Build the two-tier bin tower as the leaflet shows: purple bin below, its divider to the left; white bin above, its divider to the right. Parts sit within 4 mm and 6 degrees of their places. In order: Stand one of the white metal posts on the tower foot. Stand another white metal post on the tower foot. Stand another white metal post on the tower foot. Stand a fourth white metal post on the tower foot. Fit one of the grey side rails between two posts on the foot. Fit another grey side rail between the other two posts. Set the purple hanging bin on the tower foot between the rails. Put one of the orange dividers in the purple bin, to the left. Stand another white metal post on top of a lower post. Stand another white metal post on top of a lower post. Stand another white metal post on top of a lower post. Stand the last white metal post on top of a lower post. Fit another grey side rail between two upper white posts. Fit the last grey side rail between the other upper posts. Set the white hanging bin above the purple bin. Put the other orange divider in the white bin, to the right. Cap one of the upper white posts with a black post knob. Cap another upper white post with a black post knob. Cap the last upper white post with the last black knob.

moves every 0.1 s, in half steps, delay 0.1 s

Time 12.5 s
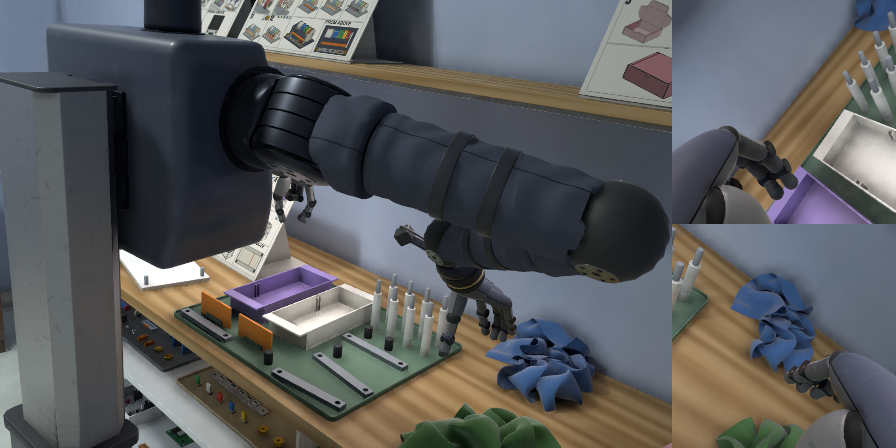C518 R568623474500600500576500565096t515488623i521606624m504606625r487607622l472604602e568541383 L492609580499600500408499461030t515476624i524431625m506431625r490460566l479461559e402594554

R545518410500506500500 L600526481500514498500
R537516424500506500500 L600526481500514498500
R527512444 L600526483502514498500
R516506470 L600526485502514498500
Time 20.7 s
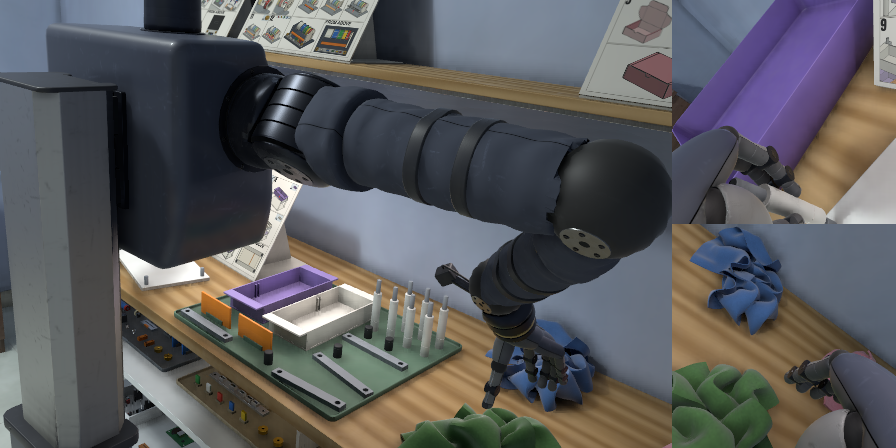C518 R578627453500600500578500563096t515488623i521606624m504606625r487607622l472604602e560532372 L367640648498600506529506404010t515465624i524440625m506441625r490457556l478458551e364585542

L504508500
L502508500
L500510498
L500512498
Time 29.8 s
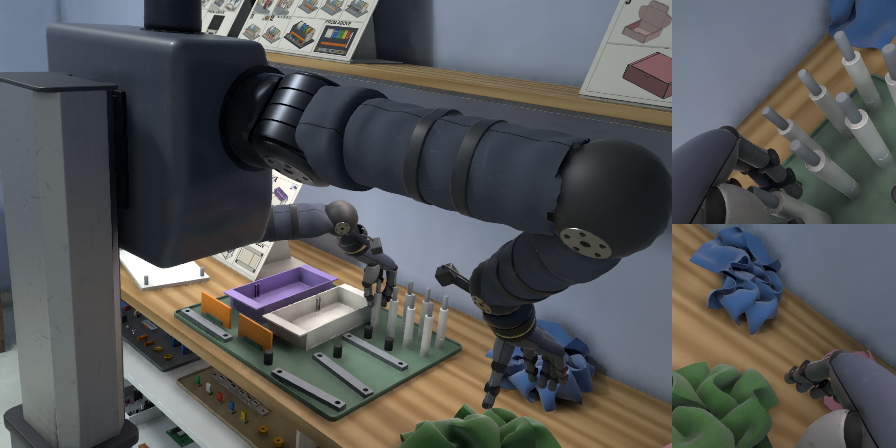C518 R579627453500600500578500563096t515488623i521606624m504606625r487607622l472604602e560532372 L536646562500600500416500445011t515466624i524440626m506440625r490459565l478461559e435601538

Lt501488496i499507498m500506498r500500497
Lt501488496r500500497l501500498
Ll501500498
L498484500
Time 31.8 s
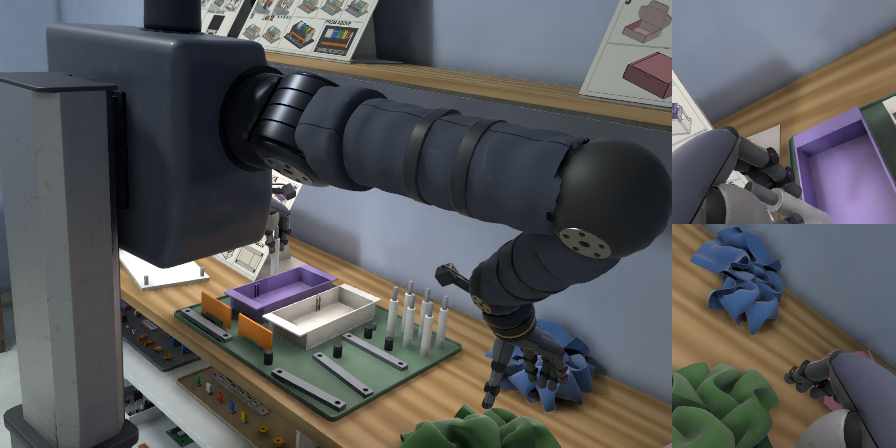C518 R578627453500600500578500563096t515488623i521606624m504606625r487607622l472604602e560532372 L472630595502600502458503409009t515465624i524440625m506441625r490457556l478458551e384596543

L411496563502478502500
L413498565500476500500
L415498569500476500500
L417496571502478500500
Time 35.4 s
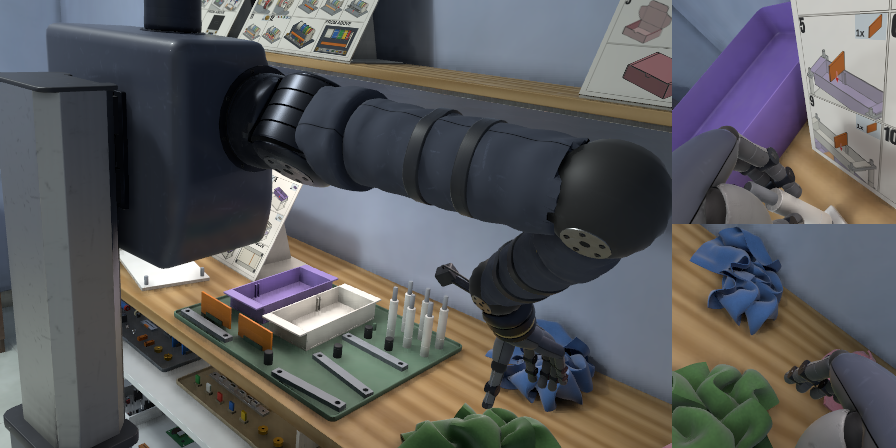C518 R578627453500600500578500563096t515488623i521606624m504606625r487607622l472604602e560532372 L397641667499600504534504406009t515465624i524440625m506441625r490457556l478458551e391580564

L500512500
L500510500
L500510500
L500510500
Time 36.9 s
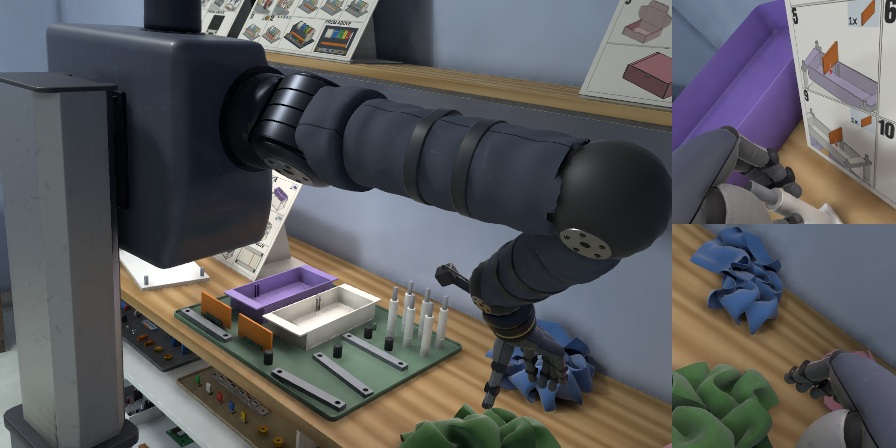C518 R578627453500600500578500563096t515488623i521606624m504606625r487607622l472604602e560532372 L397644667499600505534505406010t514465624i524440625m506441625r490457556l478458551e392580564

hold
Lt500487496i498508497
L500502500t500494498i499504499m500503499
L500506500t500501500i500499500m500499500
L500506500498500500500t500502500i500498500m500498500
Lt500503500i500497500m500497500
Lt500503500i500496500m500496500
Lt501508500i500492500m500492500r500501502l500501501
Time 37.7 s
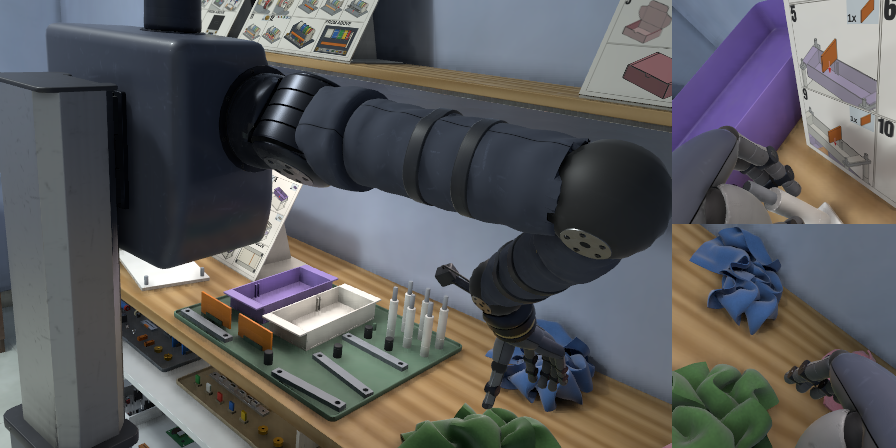C518 R578627453500600500578500563096t515488623i521606624m504606625r487607622l472604602e560532372 L397645667499600504534504406015t514468624i524437625m506438625r490457556l478458551e393580564

Li500494500r500502506l501502505
Lr500502504l500501504
Lr500503504l500501503
Lr500502504l500500502
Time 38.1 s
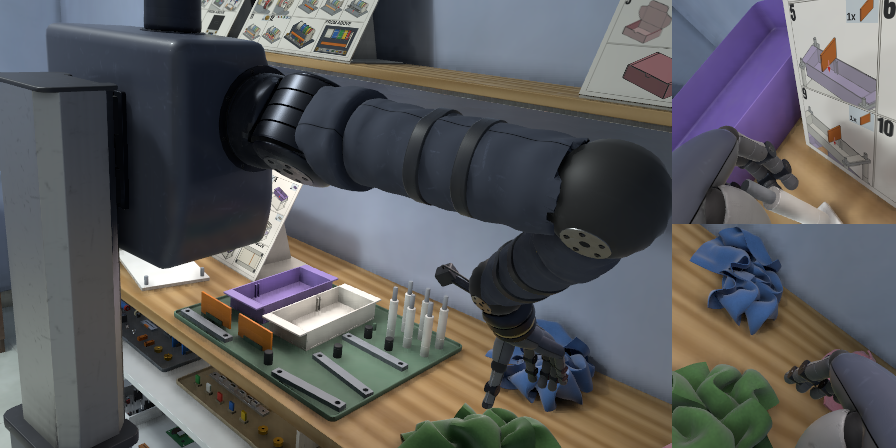C518 R578627453500600500578500563096t515488623i521606624m504606625r487607622l472604602e560532372 L397645667499600504534504406029t515475624i524431626m506431625r490459560l478460555e393580564

hold
L498498500l501500502
L500476498r500500502
L500446498l500500502
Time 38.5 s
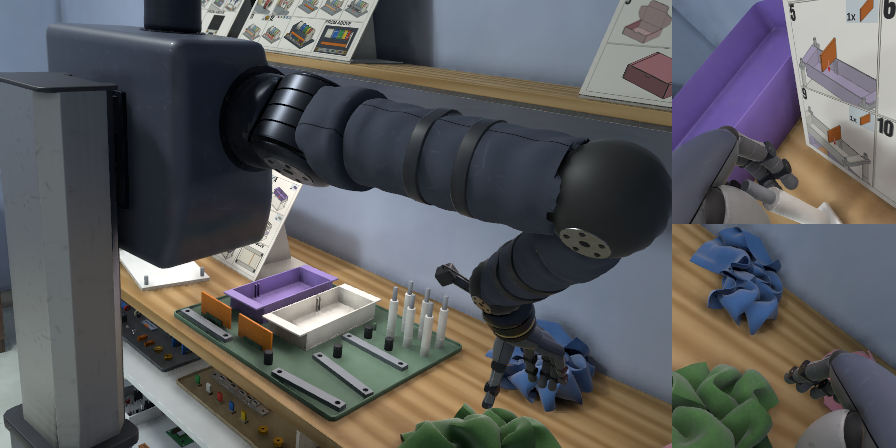C518 R578627453500600500578500563096t515488623i521606624m504606625r487607622l472604602e560532372 L397644667499600504534504406030t515475624i524431626m506431625r490461564l479460557e392580564

L502418498500504500500r500499501l500500502
L506402494500508500500r500499501
L528422472500516500500
L557458443498524500500
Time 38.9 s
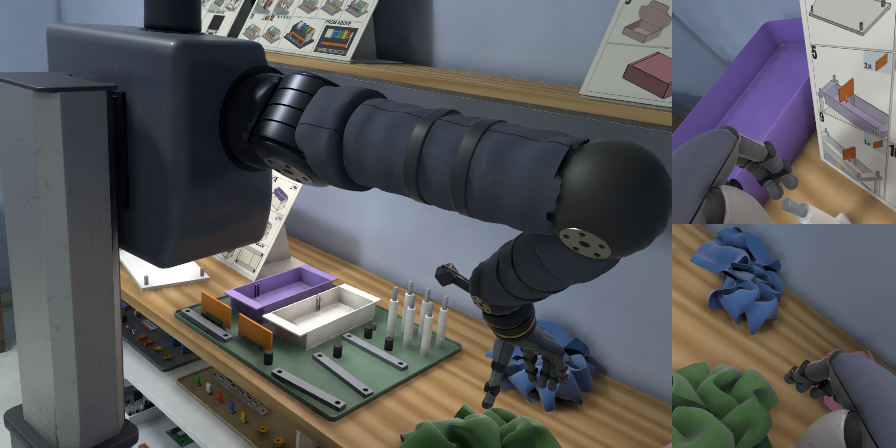C518 R578627453500600500578500563096t515488623i521606624m504606625r487607622l472604602e560532372 L398626666499600505530505405030t515475624i524431626m506431625r490460566l478460559e383579561

L575488425498528500500
L581498421498530500500
L581500421498530498500e470514468
L581502421498530498500
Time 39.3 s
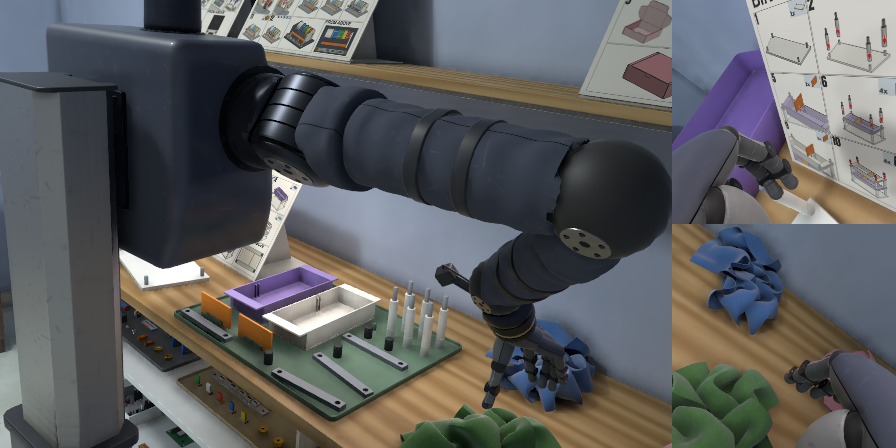C518 R578627453500600500578500563096t515488623i521606624m504606625r487607622l472604602e560532372 L414623650499600504510504401030t515475624i524431626m506431625r490460566l478460559e375583553

L581502421498530500500
L581502421496530500500
L581500423498530498500
L583502423498530498500
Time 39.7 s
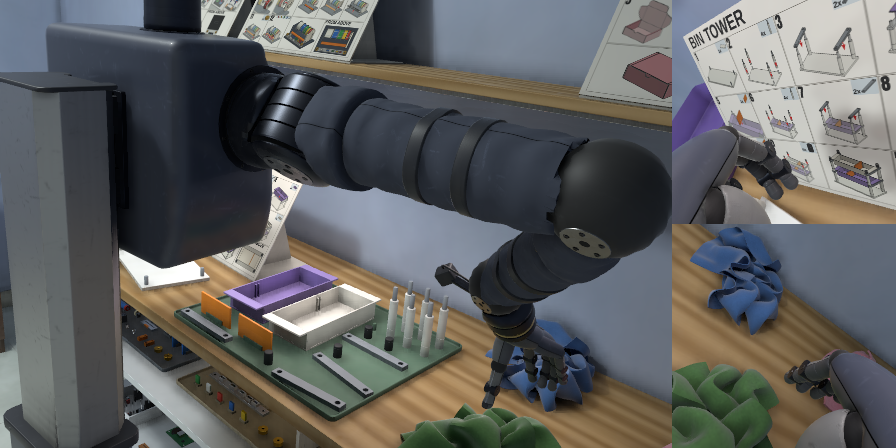C518 R578627453500600500578500563096t515488623i521606624m504606625r487607622l472604602e560532372 L431623633500600504488504401030t515475624i524431626m506431625r490460566l478460559e373586548

L585502425498530500500
L585502427498530500500
L587500431498530500500
L589500433498530500500
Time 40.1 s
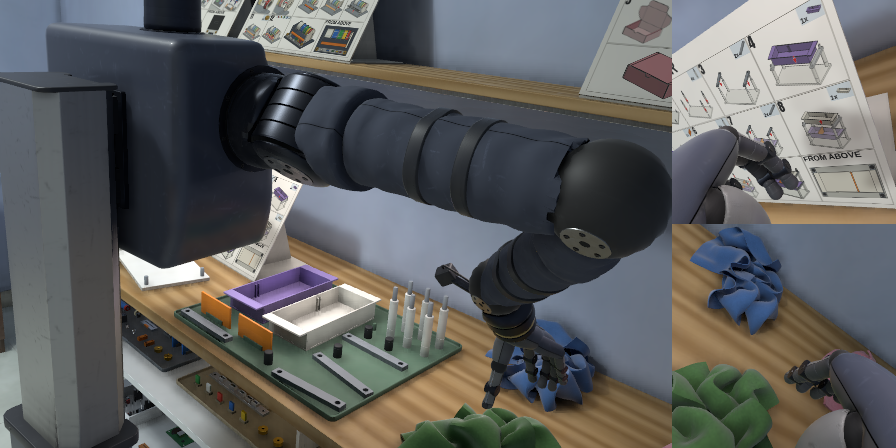C518 R578627453500600500578500563096t515488623i521606624m504606625r487607622l472604602e560532372 L450623617501600503466503406030t515475624i524431626m506431625r490460566l478460559e376590547

L591498435498530500500
L591498437498530500500
L593500439498528500500
L595500441500528498500
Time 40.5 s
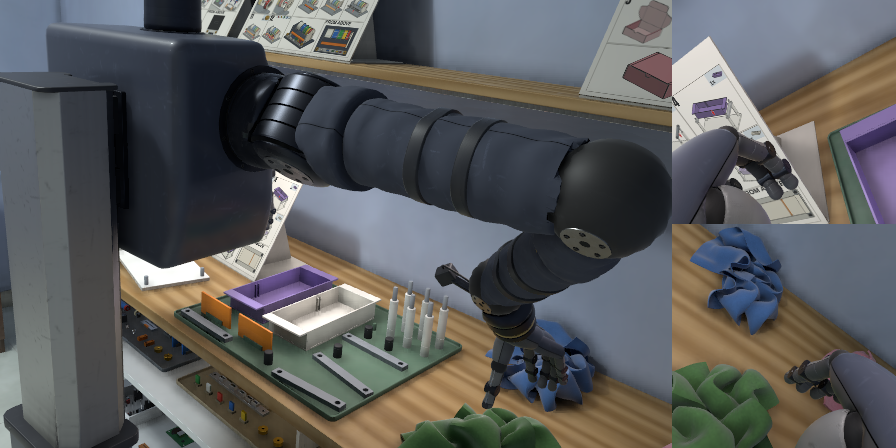C518 R578627453500600500578500563096t515488623i521606624m504606625r487607622l472604602e560532372 L470623603501600502446502416030t515475624i524431626m506431625r490460566l478460559e386594548

L595500443500530498500
L595500445498530500500
L598498449498530500500
L600498451500530500500
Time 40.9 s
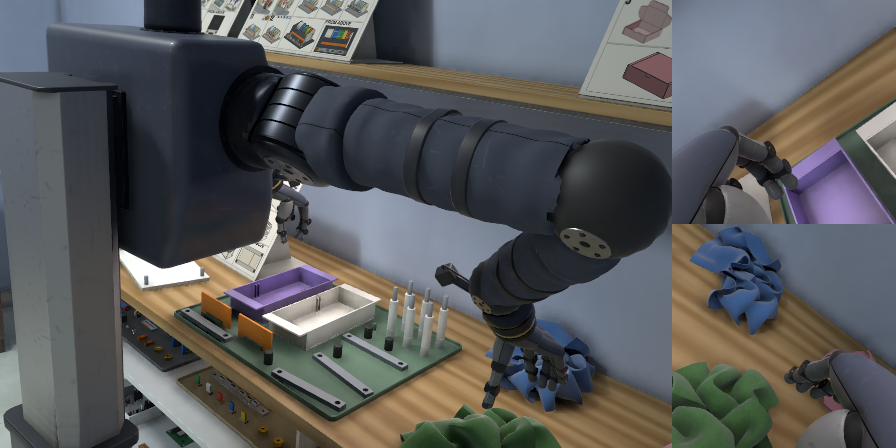C518 R578627453500600500578500563096t515488623i521606624m504606625r487607622l472604602e560532372 L491623590501600501429501430030t515475624i524431626m506431625r490460566l478460559e401597550

L602500453500528500500
L602500453500528500500
L602498455500530500500
L602498457500530500500
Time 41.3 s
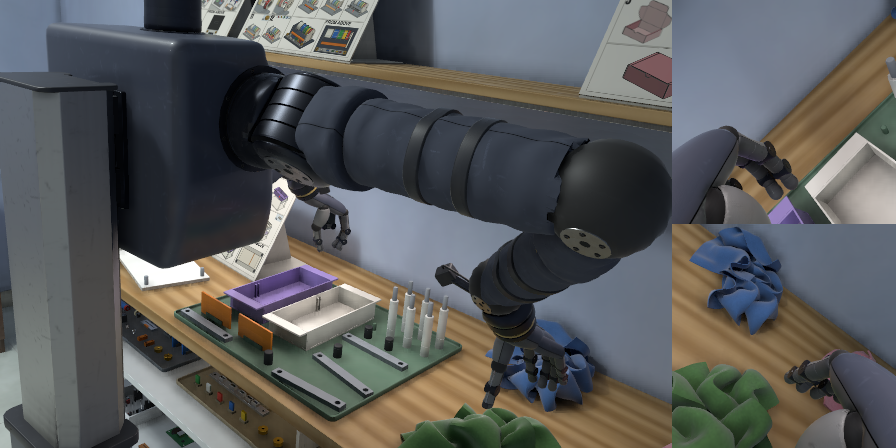C518 R578627453500600500578500563096t515488623i521606624m504606625r487607622l472604602e560532372 L513623580500600501415501447030t515475624i524431626m506431625r490460566l478460559e419596551

L604498457500528498500
L604500457498528498500
L602500457500530500500
L600500457500530500500
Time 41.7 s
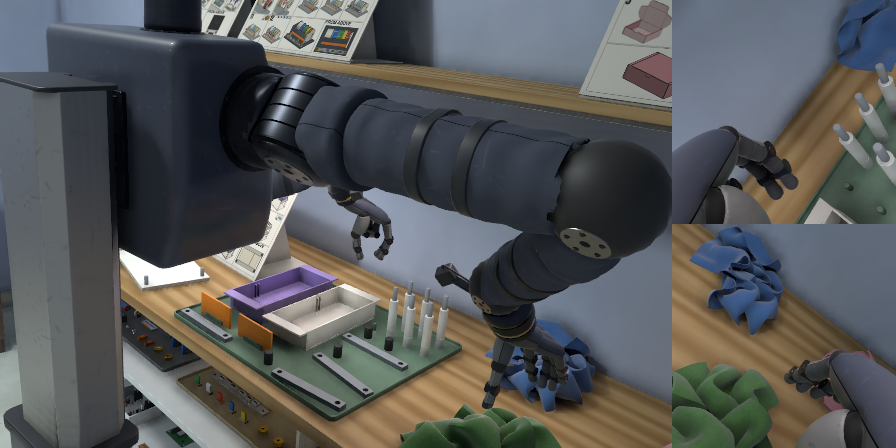C518 R578627453500600500578500563096t515488623i521606624m504606625r487607622l472604602e560532372 L536623571500600500405500468030t515475624i524431626m506431625r490460566l478460559e438592550

L586508463500524500500
L564522471500518498500
L536522484500512498500
hold
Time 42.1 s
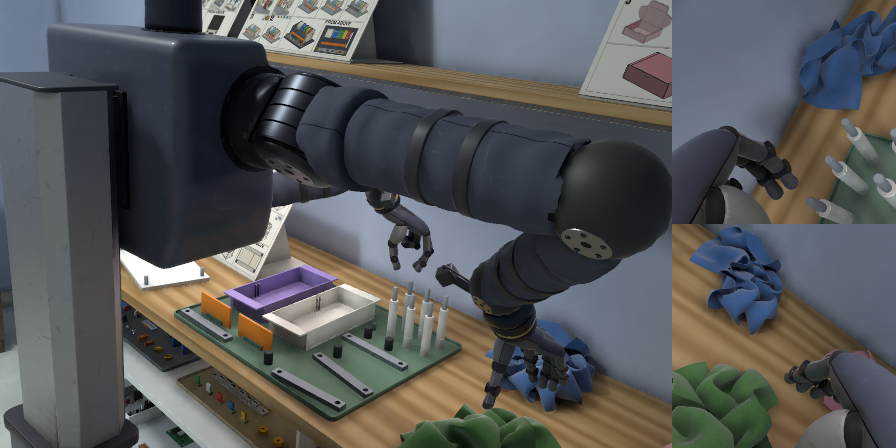C518 R579627453500600500578500563096t515488623i521606624m504606625r487607622l472604602e560532372 L553626563499600500401499484030t515475624i524431626m506431625r490460566l478460559e451587546

hold
hold
hold
hold
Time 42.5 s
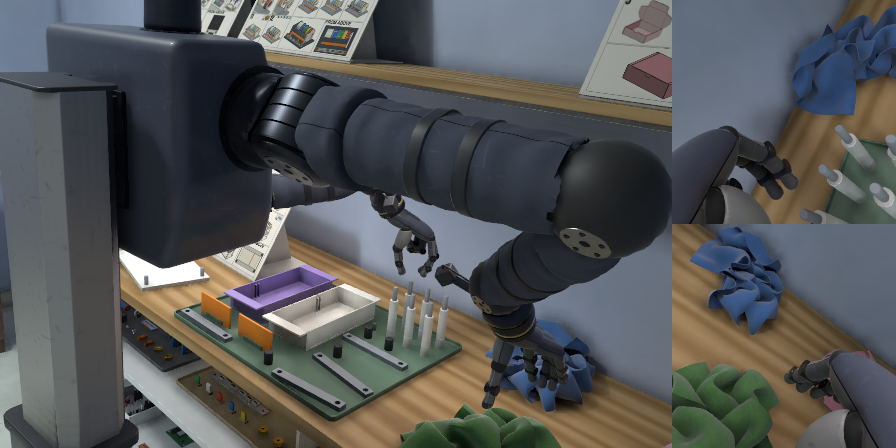C518 R578627453500600500578500563096t515488623i521606624m504606625r487607622l472604602e560532372 L553627563500600500401500485030t515475624i524431626m506431625r490460566l478460559e451587546

L500524500
L498546500
L498558500
L500558500
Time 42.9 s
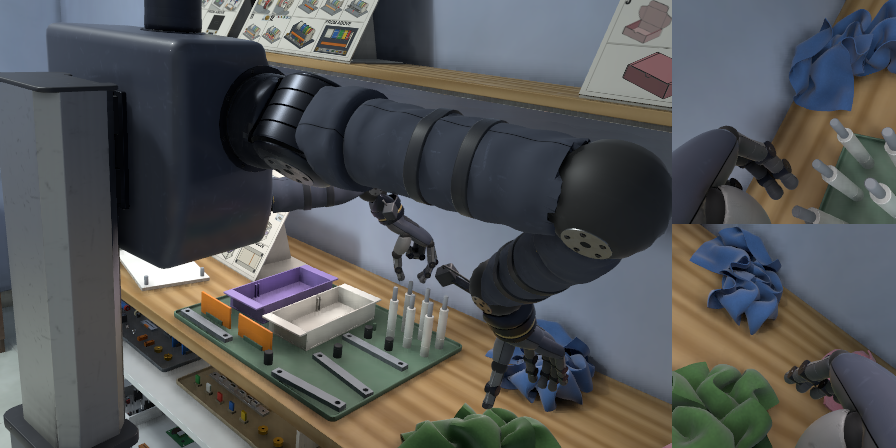C518 R579627453500600500578500563096t515488623i521606624m504606625r487607622l472604602e560532372 L553633563500600500401500485030t515475624i524431626m506431625r490460566l478460559e451589545

L500560500
L498558500
L498550500
L500536500
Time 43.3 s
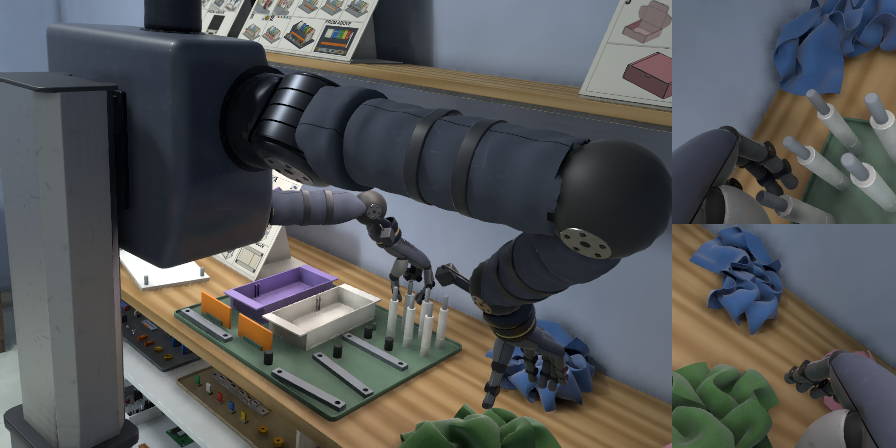C518 R579627453500600500578500563096t515488623i521606624m504606625r487607622l472604602e560532372 L553646563500600500401500485030t515475624i524431626m506431625r490460566l478460559e452591542

L500518500
hold
hold
hold
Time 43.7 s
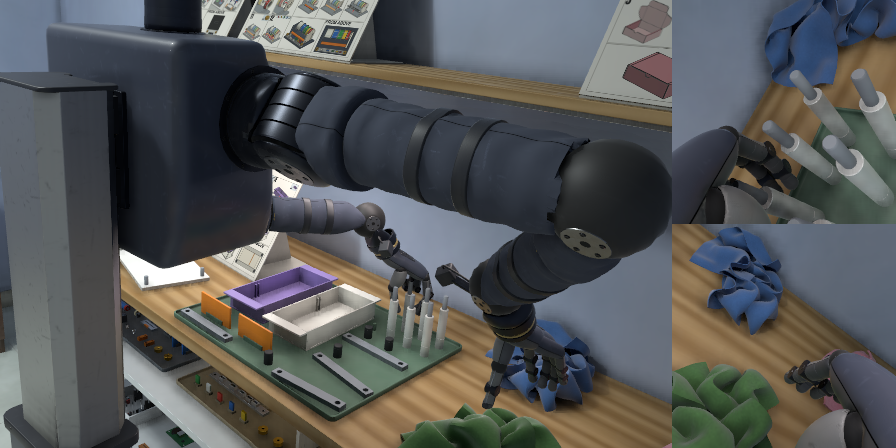C518 R578627453500600500578500563096t515488623i521606624m504606625r487607622l472604602e560532372 L553649563500600500401500485030t515475624i524431626m506431625r490460566l478460559e453591541

hold
Lt500497501i500505500m501503501
Lt500489501i500512500m501511501
Lt500489500m500511500
Lt501491498i499505499m500504498r500500499
Lt502483494i498509497m499508496r500500497l500500498
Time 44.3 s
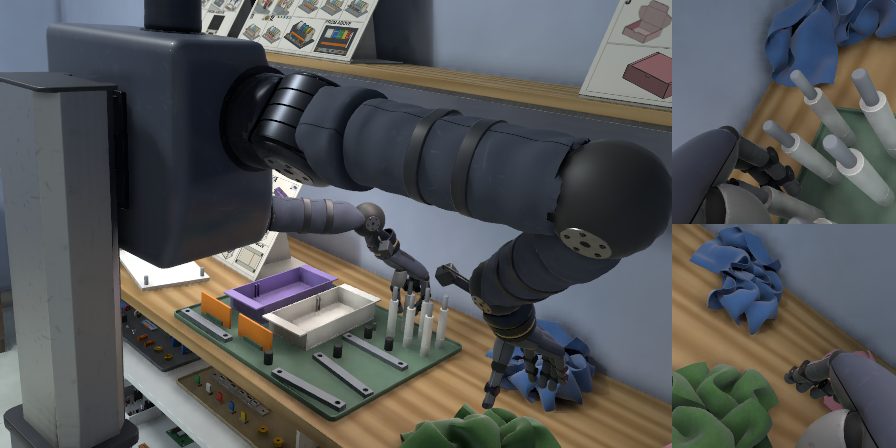C518 R579627453500600500578500563096t515488623i521606624m504606625r487607622l472604602e560532372 L553649563500600500401500485013t515468625i524440626m506440626r490460566l478460559e453591541

Lt502481493i498510496l501500497
Lt502480493i498512496m499511496r500500497
Lt502479492i498513496r500500497l501499498
Lt502480492r500500497l500500498
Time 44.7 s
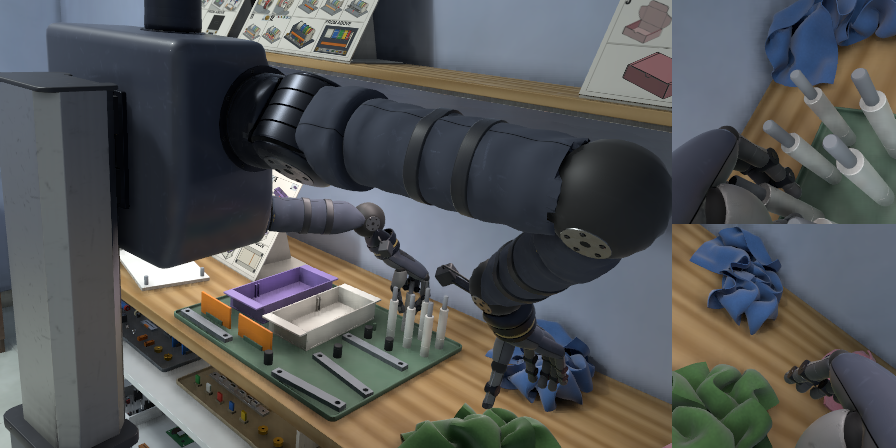C518 R579627453500600500578500563096t515488623i521606624m504606625r487607622l472604602e560532372 L553649563500600500401500485009t515465624i524441625m505441625r490460563l479460556e453591541

Lt501481493i498511496m500508497r500500497l500500498
L500494500t501483494m500507497r500500497l500500498
L500470500t501485495i498510496l500499498
L494442500500496500500t501486495i498509496m501506497r500499498l500499498e484496520
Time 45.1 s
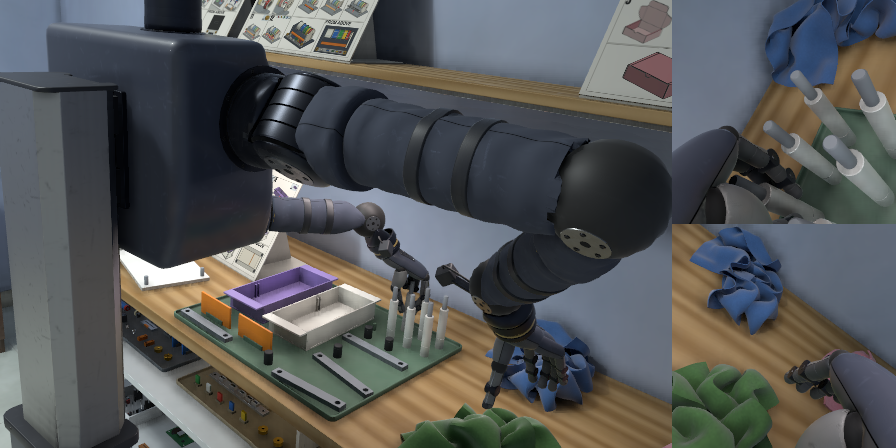C518 R579627453500600500578500563096t515488623i521606624m504606625r487607622l472604602e560532372 L553648563500600500401500485009t515465624i524441626m505441625r490460559l479460554e452591541

L476422504500486500500t501487496i498508497m501505498r500499498l500499498
L450422510500476500500
L422448517500470498500t501487496r499499499
L400480521500468498500l500499499
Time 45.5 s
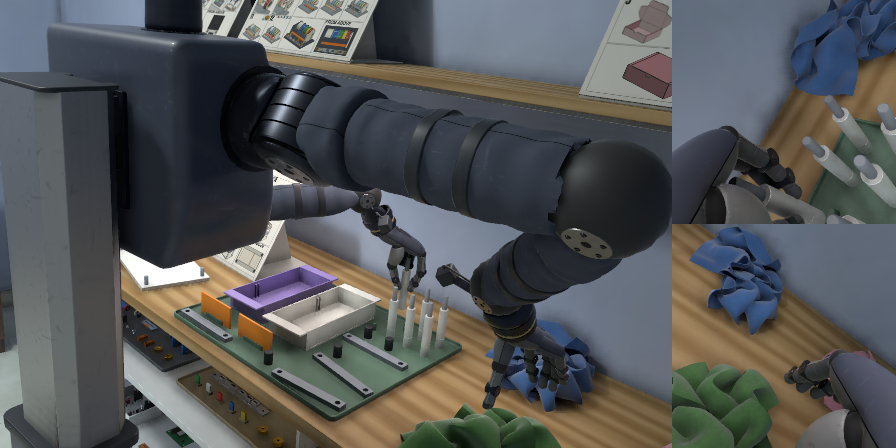C518 R579627453500600500578500563096t515488623i521606624m504606625r487607622l472604602e560532372 L546633565501600501404501473010t515465624i524441625m506441625r490459557l478459552e441594546

L390500523498470500500i499508497r499499499
L388506523498470500500
L388506523500470500500
L390506523500470502500
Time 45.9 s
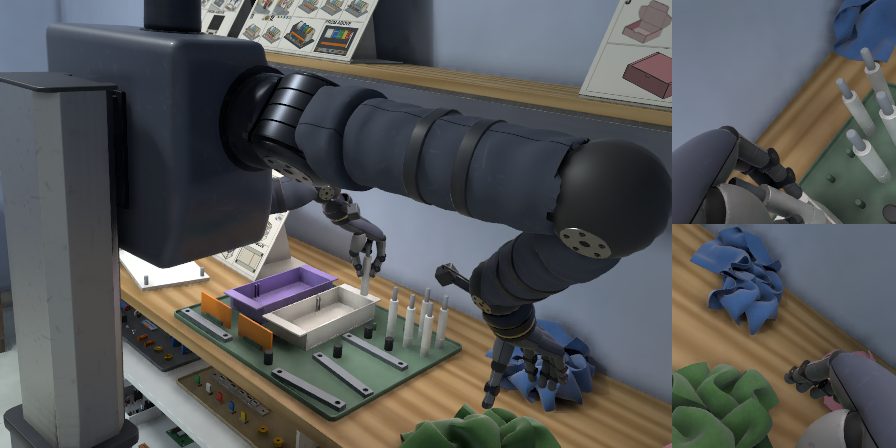C518 R578627453500600500578500563096t515488623i521606624m504606625r487607622l472604602e560532372 L522632570502600501413502451010t514466624i524442625m506441625r490458556l478458551e419601545

L390506523500470502500
L388506523500470500500
L388506523500470500500
L390506523500470500500
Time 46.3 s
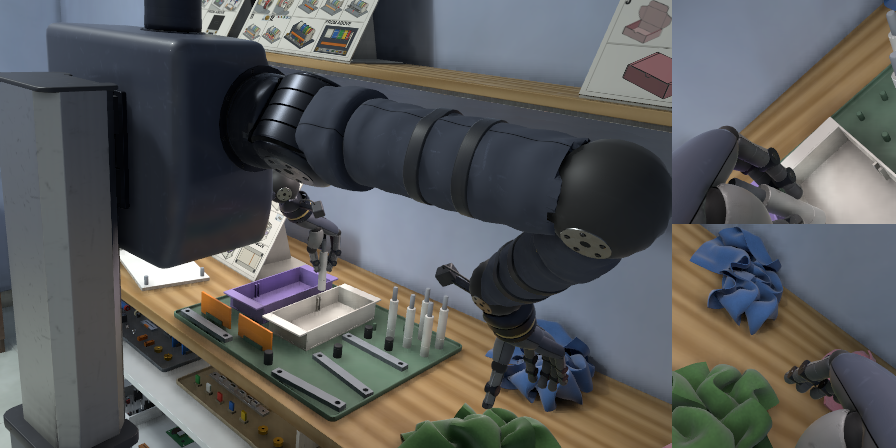C518 R579627453500600500578500563096t515488623i521606624m504606625r487607622l472604602e560532372 L499633575502600502426503433010t514466624i524442625m506441625r490458556l478458551e399602541

L390506523502468500500e412488481
L390506523502468502500t502488496r500499500
L392504523500470502500
L392504523500470500500
